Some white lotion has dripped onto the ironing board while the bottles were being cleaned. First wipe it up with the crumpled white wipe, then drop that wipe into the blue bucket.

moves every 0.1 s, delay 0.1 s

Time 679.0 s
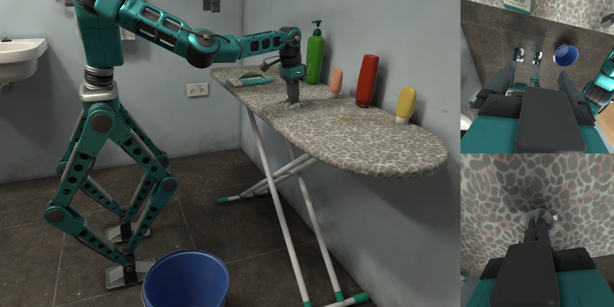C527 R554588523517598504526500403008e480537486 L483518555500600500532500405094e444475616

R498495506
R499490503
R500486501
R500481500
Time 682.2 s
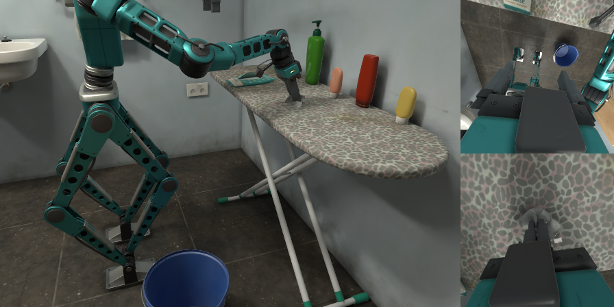C527 R558588528541591511526500403008e476544479 L483518555500600500532500405094e444476616

R506501489
R506500490
R506500489
R507500489
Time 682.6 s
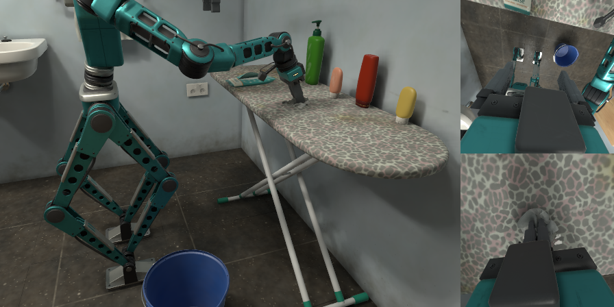C527 R561588523541591511526500403008e476543478 L483518555500600500532500405094e444476616

R506500489
R506500489
R506500489
R505500490
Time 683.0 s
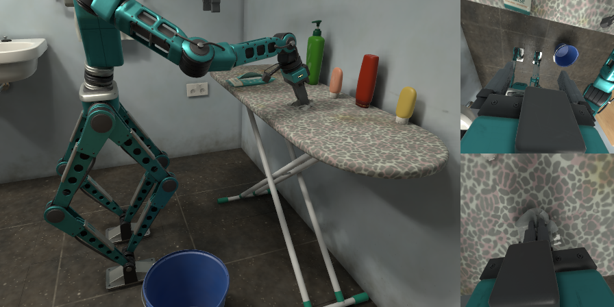C527 R564588518541591511526500403008e477542477 L483518555500600500532500405094e444476616

R505500489
R505500489
R505500488
R504500488
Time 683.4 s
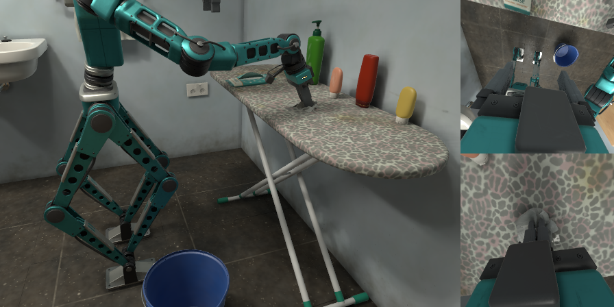C527 R565588514541591511526500403008e477541476 L483518555500600500532500405094e444476616

R504500489
R504500489
R504500488
R504500488
